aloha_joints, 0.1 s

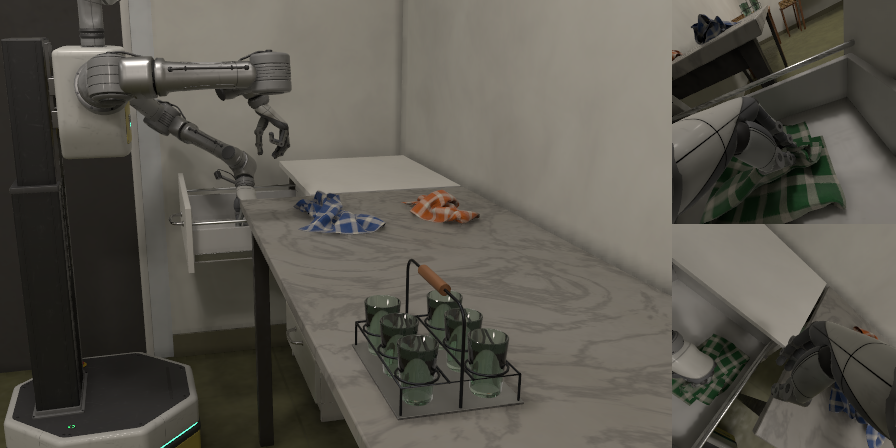R joints 89 27 -83 115 65 -86 107, 533 98 932, -24 0 -97, 97 3 -24, 29, tips 15 28 134, 26 74 135, 7 74 136, -11 43 71. L joints 29 60 -59 108 91 -48 -41, 458 239 650, -19 -4 -98, -18 98 0, 0, tips 16 -37 135, 27 -52 135, 9 -54 137, -11 -45 61. Torso joints 675. Base. Camera 125 -2123 1319, 26 93 -26, 96 -27 0
[0.511, 1.046, -1.027, 1.881, 1.585, -0.844, -0.720, 0.00, 0.016, -0.037, 0.135, 0.027, -0.052, 0.135, 0.009, -0.054, 0.137, -0.011, -0.045, 0.061, 1.557, 0.464, -1.445, 2.006, 1.137, -1.506, 1.868, 0.28, 0.015, 0.028, 0.134, 0.026, 0.074, 0.135, 0.007, 0.074, 0.136, -0.011, 0.043, 0.071, 0.675, 0.000, 0.000, 0.000]

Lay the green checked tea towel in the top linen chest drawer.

[0.527, 1.057, -1.018, 1.908, 1.586, -0.857, -0.688, 0.00, 0.018, -0.056, 0.129, 0.024, -0.044, 0.132, 0.006, -0.044, 0.131, -0.012, -0.046, 0.060, 1.557, 0.465, -1.445, 2.006, 1.137, -1.505, 1.868, 0.28, 0.015, 0.029, 0.134, 0.026, 0.073, 0.136, 0.007, 0.073, 0.136, -0.011, 0.043, 0.072, 0.675, 0.000, 0.000, 0.000]
